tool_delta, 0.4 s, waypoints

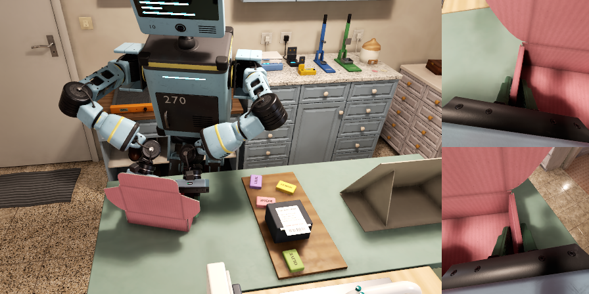R -293 843 832, -25 74 -62, -97 -20 15, 24. L -84 845 796, 3 75 -66, -97 18 17, 19. Base. Camera 870, 1 57 82, 100 -2 0

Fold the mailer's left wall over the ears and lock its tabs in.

R494499509499502499499 L490502515503502501504 B500500500
